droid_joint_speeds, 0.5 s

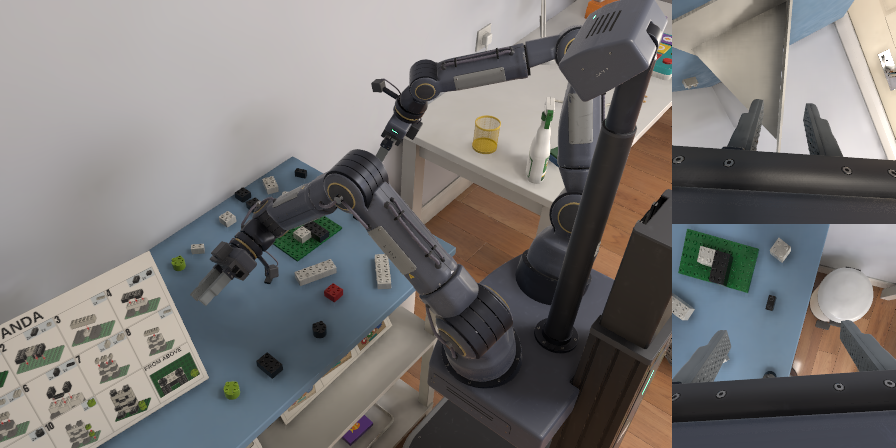R joints -11 21 16 96 -32 53 20, 509 -83 219, 37 13 -92, 33 -95 -1, 110. L joints -9 48 -23 85 -83 76 -80, 537 473 148, -1 95 -30, -85 14 50, 40. Torso joints 412. Base. Camera -312 936 1193, 51 -52 -68, -73 -68 -3

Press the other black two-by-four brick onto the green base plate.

[0.00, 0.00, 0.00, 0.00, 0.00, 0.00, 0.00, 0.00, -0.01, 0.00, 0.00, 0.00, 0.01, 0.01, 0.00, 0.64, 0.000, -0.001, 0.002, -0.008]
